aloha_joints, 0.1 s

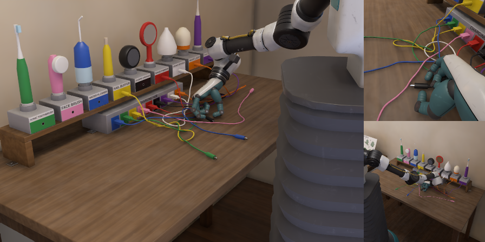R joints 17 47 43 94 -83 -60, 338 -484 3, -23 47 -85, 89 45 0, 13, tips 17 27 106, 17 67 108, 6 43 74, -10 40 66, -21 39 60. Torso joints 427. Base. Camera 202 827 533, 16 -91 -38, -99 -16 -1
[0.299, 0.822, 0.749, 1.641, -1.444, -1.050, 0.13, 0.017, 0.027, 0.106, 0.017, 0.067, 0.108, 0.006, 0.043, 0.074, -0.010, 0.040, 0.066, -0.021, 0.039, 0.060, 0.427, 0.000, 0.000, 0.000]

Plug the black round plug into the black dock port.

[0.289, 0.823, 0.770, 1.634, -1.442, -1.054, 0.13, 0.017, 0.027, 0.106, 0.017, 0.067, 0.107, 0.006, 0.043, 0.074, -0.010, 0.040, 0.066, -0.021, 0.039, 0.060, 0.427, 0.000, 0.000, 0.000]
